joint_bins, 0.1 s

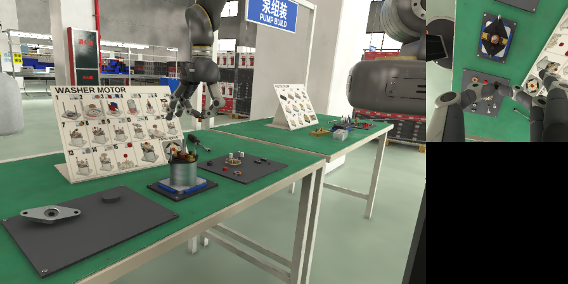R joints -4 35 -19 111 6 43 -29, 557 -99 187, 0 -1 -100, 99 -12 0, 4, tips 0 -16 158, 30 94 176, 0 11 161, -30 103 173. Torso joints 880. Base. Camera 184 688 328, 37 -90 -24, -92 -39 5

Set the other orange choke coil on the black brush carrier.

119 128 128 129 129 128 138 0 128 128 128 128 128 128 128 128 128 128 128 128 128 128 128 128
